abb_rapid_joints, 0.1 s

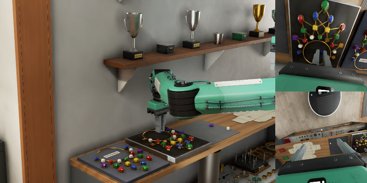R joints 111 41 -82 126 -64 98 -93, 402 -135 313, 0 0 -100, 0 100 0, 110. L joints 80 41 -86 82 83 -87 41, 676 275 63, 0 0 -100, 0 100 0, 13. Torso joints 591. Camera -387 1483 671, 68 -68 -27, -71 -71 2
T_ROB_R: MoveAbsJ [111.2,41.3,-82.5,125.8,-64.5,97.7,-92.7], vmax, fine, tool0;
T_ROB_R: g_MoveTo 110.0;
T_ROB_L: MoveAbsJ [80.0,41.4,-85.6,82.0,82.7,-86.8,40.7], vmax, fine, tool0;
T_ROB_L: g_MoveTo 12.7;
Set_torso [591.4];

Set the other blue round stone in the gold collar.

T_ROB_R: MoveAbsJ [111.3,41.3,-82.4,125.7,-64.3,97.8,-92.8], vmax, fine, tool0;
T_ROB_L: MoveAbsJ [81.0,42.6,-86.9,77.0,83.8,-85.5,34.8], vmax, fine, tool0;
T_ROB_L: g_MoveTo 0.0;
Set_torso [589.9];
